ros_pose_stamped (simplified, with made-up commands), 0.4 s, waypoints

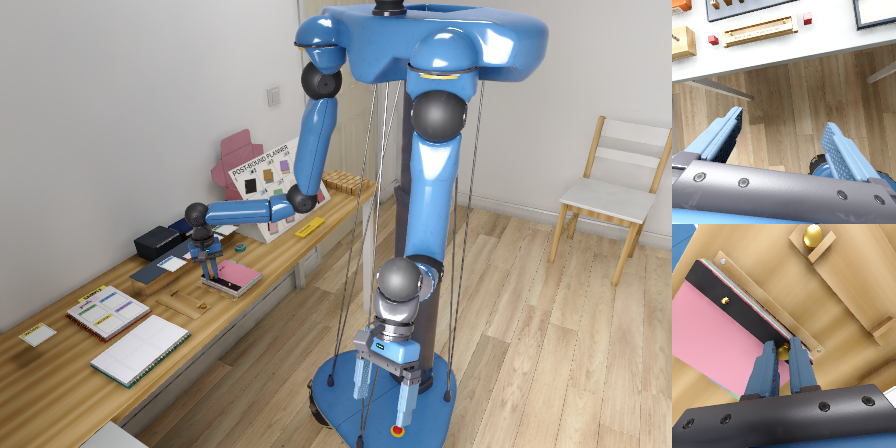R 451 -370 45, 0 1 -100, 97 -23 0, 17. L 444 457 245, 39 25 -89, 10 -97 -23, 94. Base. Camera 793 841 919, -49 -70 -51, -81 59 -4
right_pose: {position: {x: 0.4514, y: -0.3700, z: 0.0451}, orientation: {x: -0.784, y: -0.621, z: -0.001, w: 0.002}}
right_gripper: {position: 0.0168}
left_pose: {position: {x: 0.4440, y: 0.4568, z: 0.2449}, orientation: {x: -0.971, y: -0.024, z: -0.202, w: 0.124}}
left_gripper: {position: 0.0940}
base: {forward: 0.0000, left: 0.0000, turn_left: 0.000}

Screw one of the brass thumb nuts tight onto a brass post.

right_pose: {position: {x: 0.4516, y: -0.3702, z: 0.0448}, orientation: {x: -0.969, y: -0.246, z: 0.002, w: 0.001}}
right_gripper: {position: 0.0000}
left_pose: {position: {x: 0.4442, y: 0.4568, z: 0.2451}, orientation: {x: -0.971, y: -0.024, z: -0.202, w: 0.124}}
